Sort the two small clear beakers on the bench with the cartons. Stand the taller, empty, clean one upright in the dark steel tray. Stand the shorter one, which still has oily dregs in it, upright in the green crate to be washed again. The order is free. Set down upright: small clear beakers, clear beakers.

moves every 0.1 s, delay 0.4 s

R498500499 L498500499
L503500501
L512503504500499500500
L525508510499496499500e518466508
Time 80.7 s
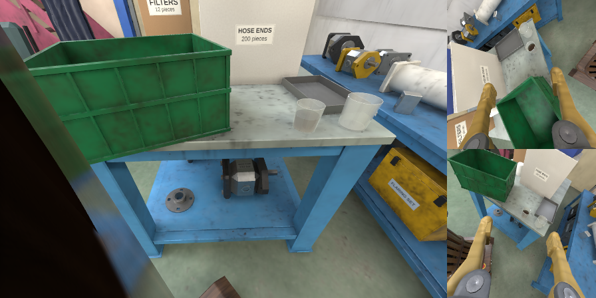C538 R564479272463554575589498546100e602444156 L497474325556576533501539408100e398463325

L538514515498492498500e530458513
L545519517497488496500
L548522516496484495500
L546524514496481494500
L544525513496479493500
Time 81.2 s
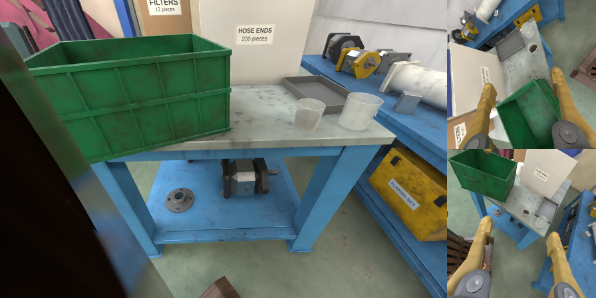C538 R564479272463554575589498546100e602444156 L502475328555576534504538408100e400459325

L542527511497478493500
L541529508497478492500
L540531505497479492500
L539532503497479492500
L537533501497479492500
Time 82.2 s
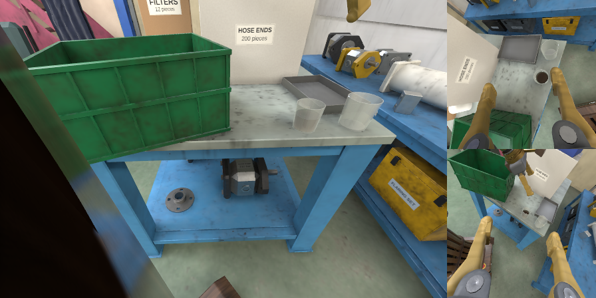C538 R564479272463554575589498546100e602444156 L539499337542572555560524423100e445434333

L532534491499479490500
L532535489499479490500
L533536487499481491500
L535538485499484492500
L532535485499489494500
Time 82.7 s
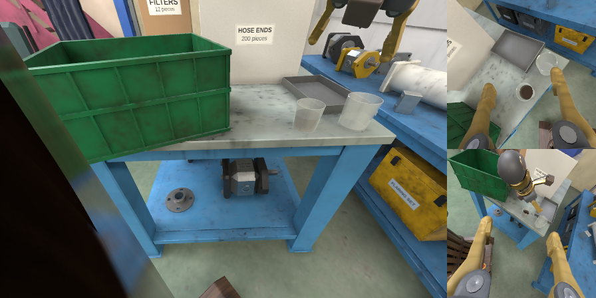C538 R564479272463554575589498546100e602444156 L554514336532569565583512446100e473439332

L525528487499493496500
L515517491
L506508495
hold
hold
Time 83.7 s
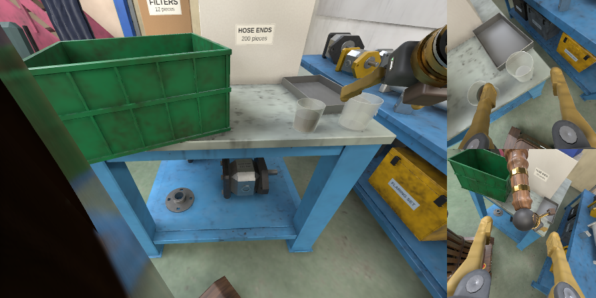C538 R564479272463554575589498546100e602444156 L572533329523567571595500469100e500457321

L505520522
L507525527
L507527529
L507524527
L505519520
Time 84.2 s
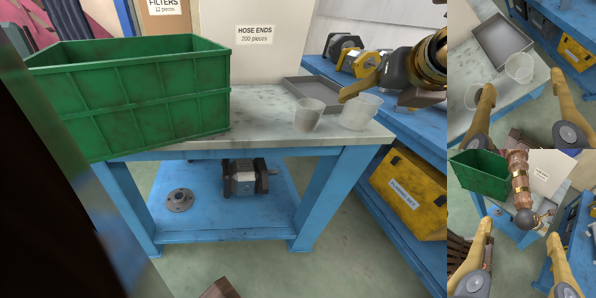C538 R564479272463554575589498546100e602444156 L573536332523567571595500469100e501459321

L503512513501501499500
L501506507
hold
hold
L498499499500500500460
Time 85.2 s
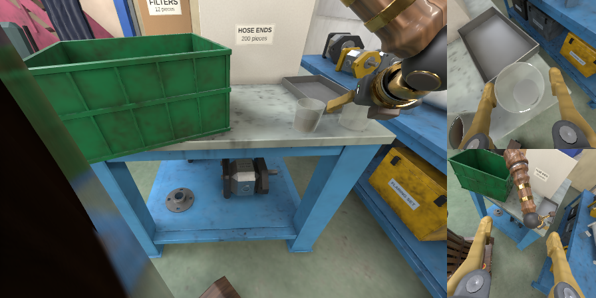C538 R564479272463554575589498546100e602444156 L577548345523567571595500469088e501468321

hold
hold
hold
R498499499
L498499498
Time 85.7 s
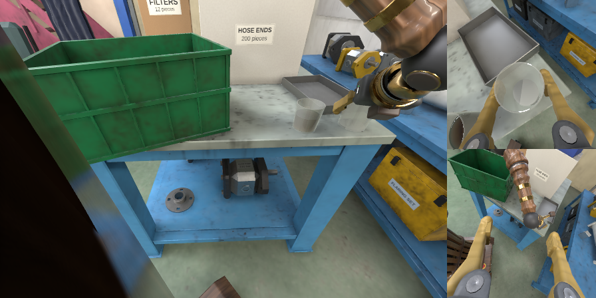C538 R564479272463554575589498546100e602444156 L577548345523566571595500469064e501468321

L498498498
hold
hold
hold
L498498499
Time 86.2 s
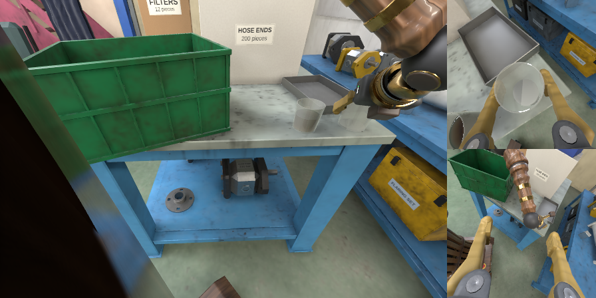C538 R564479272463554575589498546100e602444156 L576548345523566571595500469064e501468321

L498491499
L499483500499499500500
L501471504499501500500
L503464510499504500500
L504465521500508500500
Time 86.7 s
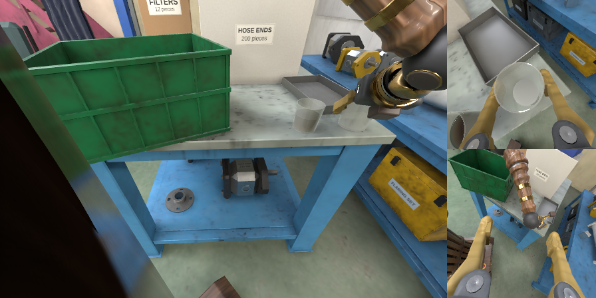C538 R564478272463554575589498546100e602444156 L576547344523567571595500469064e501468321

L502473533500512500500
L499486545500516500500
L495497553500519500500
L493505557500520500500
L492509557500521500500
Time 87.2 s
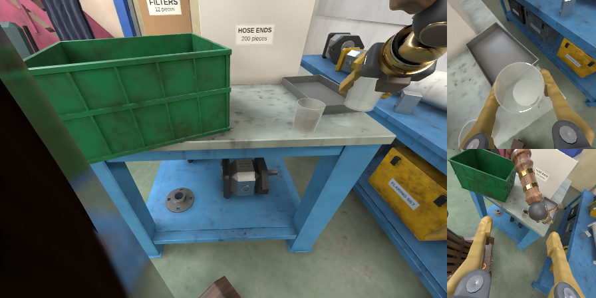C538 R564478272463554575589498546100e602444156 L578535349527567569593500464064e497461324

L490513554500519500500
L489514549500517500500
L490512538500511499500
L492508527501506499500
L494505513
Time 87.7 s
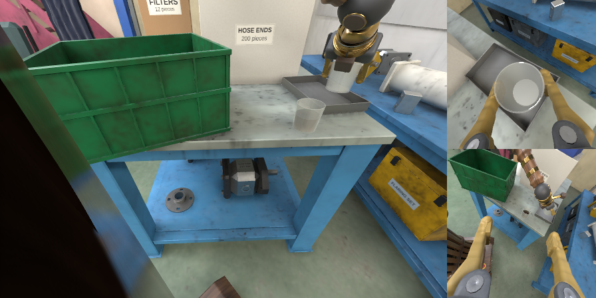C538 R564478272463554575589498546100e602444156 L577536372544568558580500439064e484460332

hold
L496500499
hold
hold
hold
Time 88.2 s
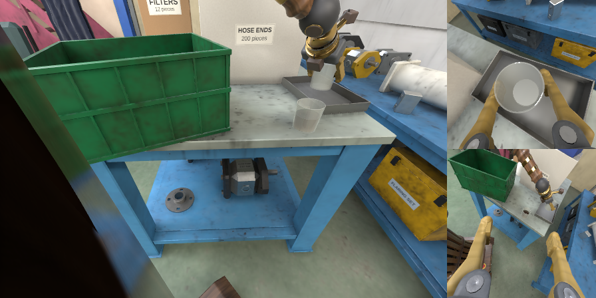C538 R564478272463554575589498546100e602444156 L574540387552567552571500429064e480465335

L497506496
L497513496
L497517496
L497516496500501500500
L497512496
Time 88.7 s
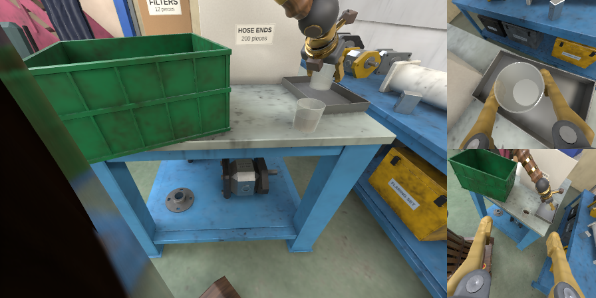C538 R564478272463554575589498546100e602444156 L574540387552567552571500430064e480466335

L496510496
L496506497
hold
hold
hold
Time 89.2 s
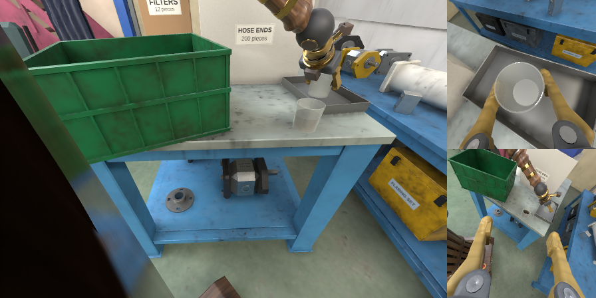C538 R564478272463554575589498546100e602444156 L575546387553567552570500429064e481470334

L496501496500500501528
hold
hold
hold
hold
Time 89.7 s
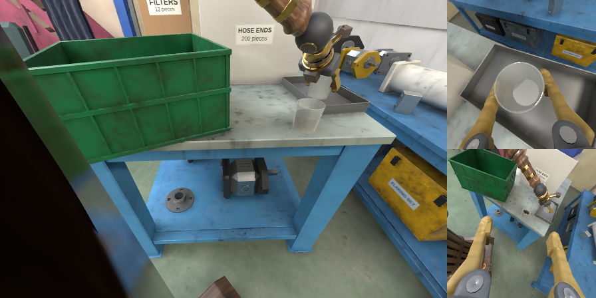C538 R564478272463554575589498546100e602444156 L575547387553567552570500429064e482471334

hold
L494497494
L491492492500499500500
L485484487
L480475480
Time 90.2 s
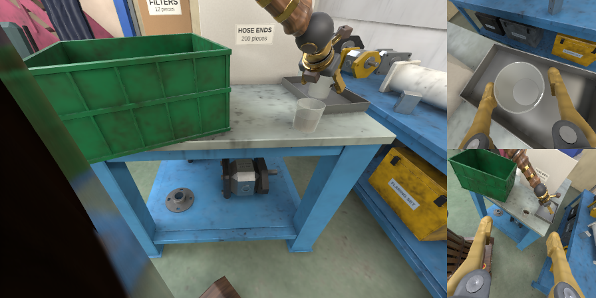C538 R564478272463554575589498546100e602444156 L575547387553567552570500429092e482471334

L477470472
L475471466499500500500
L477478466498501500500
L481485472498501500500
L487492481
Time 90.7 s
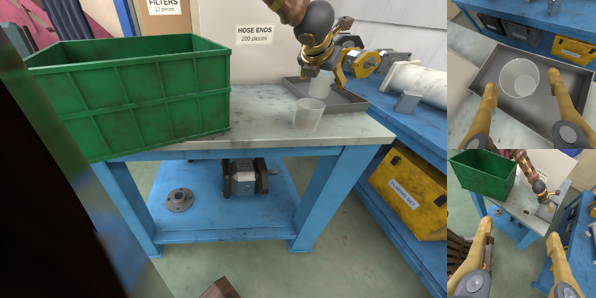C538 R564478272463554575589498546100e602444156 L571541383552567553571500429092e477467336

hold
L496499495
hold
hold
hold
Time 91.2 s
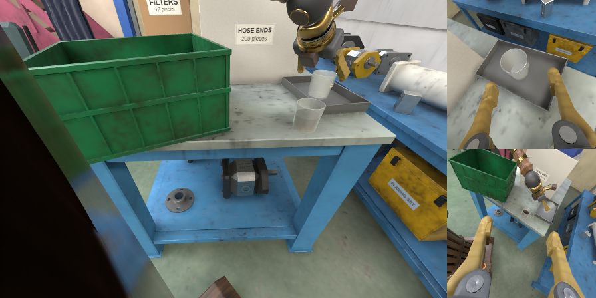C538 R564478272463554575589498546100e602444156 L563533372553568551570499429092e465459339

hold
L495498492
L492496483499501500500
L486492471497502500500
L481490461496503500500
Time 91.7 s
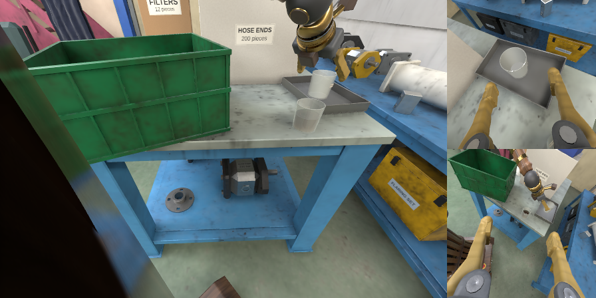C538 R564478272463554575589498546100e602444156 L563533371553568551570498429092e465459339

L477490453495505501500
L473492448495505502500
L469496447496505504500
L466501449498505506500
L465508454499504507500
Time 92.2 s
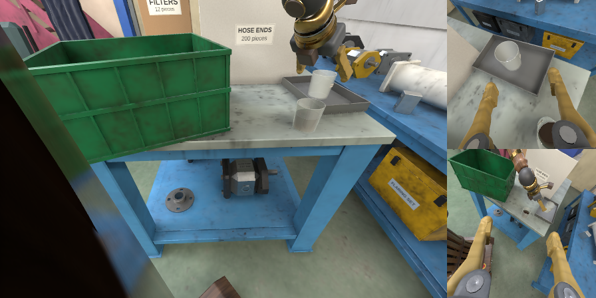C538 R564478272463554575589498546100e602444156 L559531361555569547568496427092e460457340

L466513460499503507500
L472514470500502505500
L479512480
L487508489
hold
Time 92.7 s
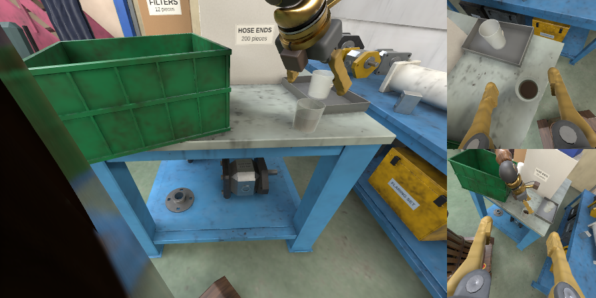C538 R564478272463554575589498546100e602444156 L546531340553574541563497423092e452454340

hold
L498500499500500501500
hold
hold
hold
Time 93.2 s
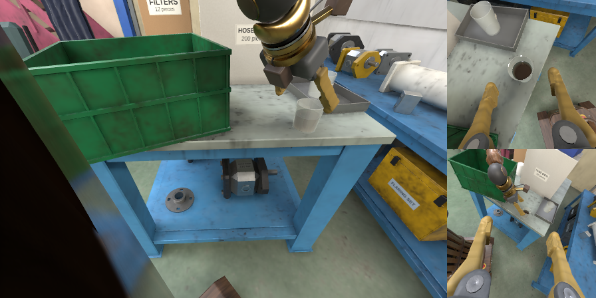C538 R564478272463554575589498546100e602444156 L539535334551576540562499422092e450456340

L503505502
L507511505
L512520510
L516525513
L516527513
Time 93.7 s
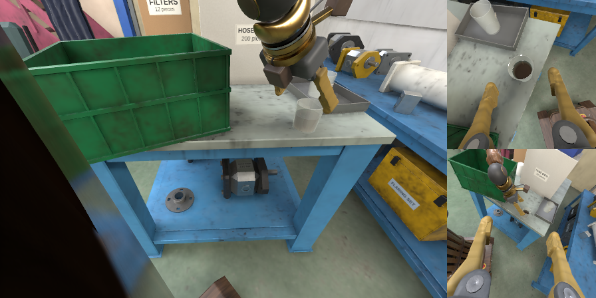C538 R564478272463554575589498546100e602444156 L539535334550576540562500422092e450456340

L515524512
L512518509
L508513507500500500500
hold
hold
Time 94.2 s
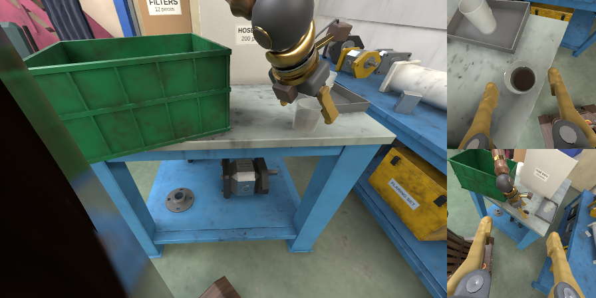C538 R564478272463554575589498546100e602444156 L545544339550577540562500422092e456460341

hold
L499500499500500500460
L499500499500500500460
L499500499500500500460
L499500499500500500474
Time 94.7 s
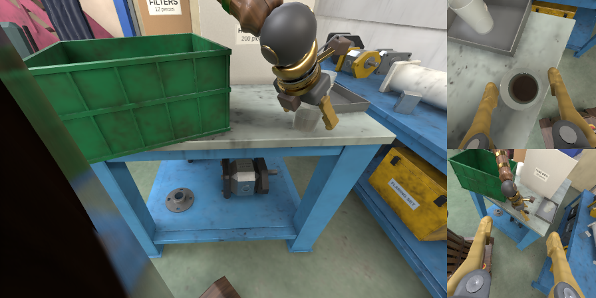C538 R564478272463554575589498546100e602444156 L548549341550577540562500422092e460463340

L498500499
hold
hold
hold
hold
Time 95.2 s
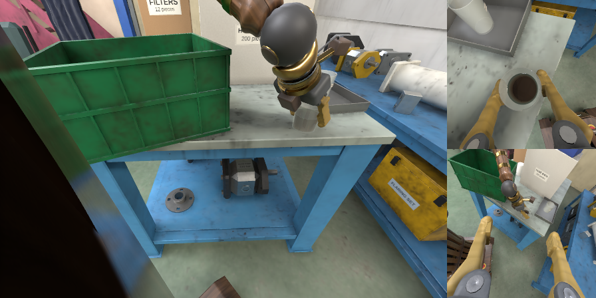C538 R564478272463554575589498546100e602444156 L548549341550577540562500422055e460463340

L497492500
L495483501
L490468503500499500500
L483457506500497501500
L475449510500493501500
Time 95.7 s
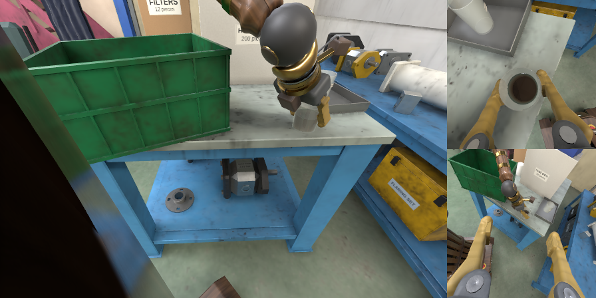C538 R564479272463554575589498546100e602444156 L548549341550577540562500422055e460463340

L468446513500488501500
L462446516501484500500
L457447518501480500500
L454449521500479500500
L453452522500478501500
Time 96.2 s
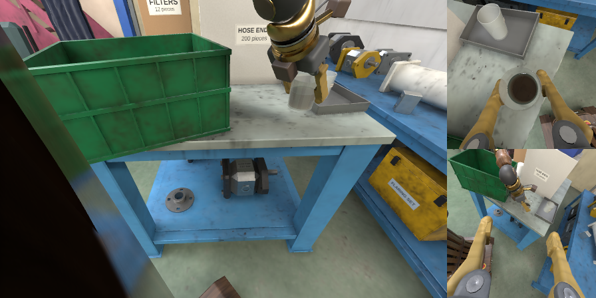C538 R564478272463554575589498546100e602444156 L542533344548577542566500425055e452455340

L450455523500477501500
L448458523500477501500
L443464523500477500500
L439470522501477500500
L435479521501477501500
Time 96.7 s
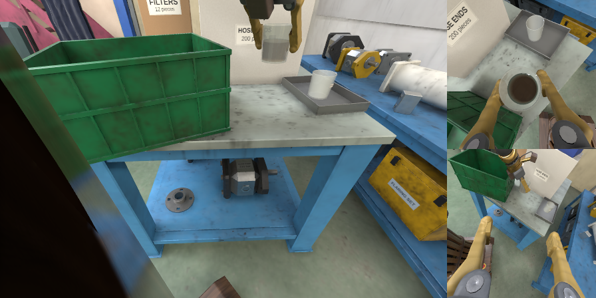C538 R564478272462554575589498546100e602444156 L524512352534577554584500446055e434447337

L432487520501477501500
L430495518500477501500
L429501516500477501500
L429506514500478501500
L430509512500480501500
